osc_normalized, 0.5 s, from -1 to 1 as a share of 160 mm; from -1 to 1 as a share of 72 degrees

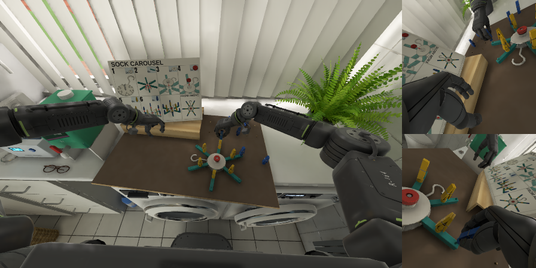R 566 -82 68, 0 1 -100, 23 97 1, 6, tips 13 30 105, 20 49 105, 5 49 105, -8 36 47, -18 35 43. L 525 220 124, 0 0 -100, -71 70 0, 36, tips 12 -15 104, 20 -63 105, 6 -64 105, -8 -34 55, -18 -33 50. Base. Head 2 49. Camera 132 4 583, 65 2 -76, 4 -100 0

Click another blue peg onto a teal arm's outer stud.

[0.003, -0.005, -0.074, 0.003, -0.009, -0.002, 1.00, 0.000, 0.000, 0.000, 0.000, 0.000, 0.000, 0.000, 0.000, 0.000, 0.000, 0.000, 0.000, 0.000, 0.000, 0.000, -0.001, -0.002, 0.001, 0.000, 0.000, 0.000, 0.13, 0.000, 0.000, 0.000, 0.000, 0.000, 0.000, 0.000, 0.000, 0.000, 0.000, 0.000, 0.000, 0.000, 0.000, 0.000, 0.000, 0.000, 0.000, 0.000, 0.000]
